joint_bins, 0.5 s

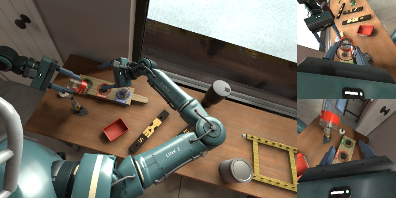R joints 96 65 -100 107 -41 49 -99, 452 -146 182, 7 82 -57, 84 25 47, 75. L joints 83 40 -81 117 105 -41 109, 387 -49 212, -1 -84 -54, -65 41 -64, 54. Torso joints 290. Base. Camera 65 -269 783, 45 -11 -89, 4 -99 14

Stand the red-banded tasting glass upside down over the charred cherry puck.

71 125 168 122 205 120 41 174 53 150 188 114 209 137 12 118 126 128 128 128
